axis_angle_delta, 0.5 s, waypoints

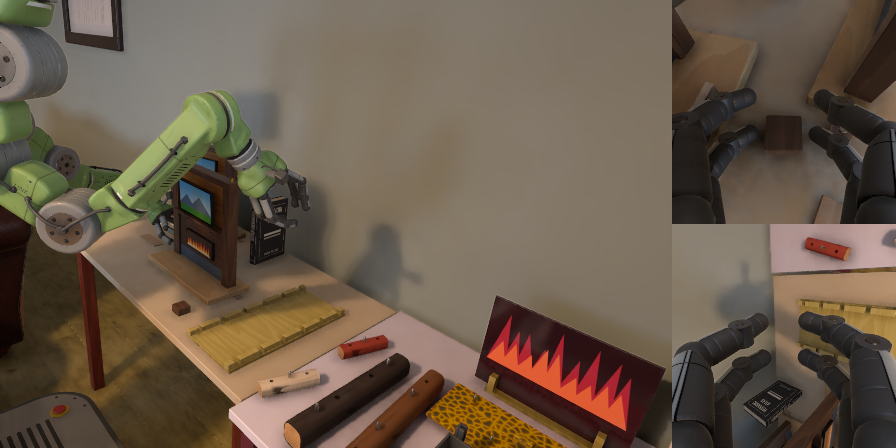R 469 -439 337, 66 -14 -73, -74 -1 -67, 24, tips 18 -20 146, 18 20 147, -18 20 147, -18 -20 147. L 582 209 25, 35 -74 -58, -90 -43 0, 47, tips 19 32 146, 18 -31 146, -18 -32 147, -18 32 147. Base. Camera -99 -1047 627, 71 61 -35, 68 -72 11

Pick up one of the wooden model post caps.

right position: 0.0 0.0 0.0; gripper: 2.4; thumb: 0.0 0.0 0.0; index: 0.0 0.0 0.0; middle: 0.0 0.0 0.0; ring: 0.0 0.0 0.0
left position: 0.0 0.0 -0.1; gripper: 3.3; thumb: 0.0 -0.7 0.0; index: 0.0 0.7 0.0; middle: 0.0 0.9 -0.1; ring: 0.0 -0.9 -0.1
base: 0.0 0.0 0.0
